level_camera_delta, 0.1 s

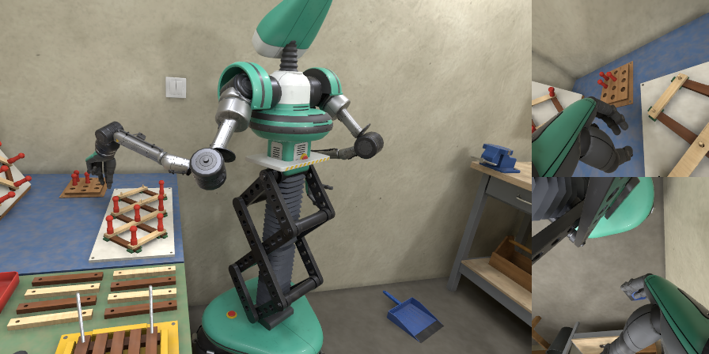R 323 575 1396, 79 28 -54, -18 95 24, 96, tips 15 -12 123, 21 106 124, 4 106 125, -13 107 122, -28 104 102. L -503 453 1074, 0 100 -2, 67 -2 -74, 24, tips 15 -27 125, 24 -66 125, 6 -67 125, -10 -41 64, -21 -39 59. Base. Camera 557, 3 34 94, 100 -9 0

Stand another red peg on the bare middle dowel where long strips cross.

R500500500t500500500i500500500m500500500r500500500 L464502540501505500501t500500500i500499500m500500500r500500501l500500500 B500500500
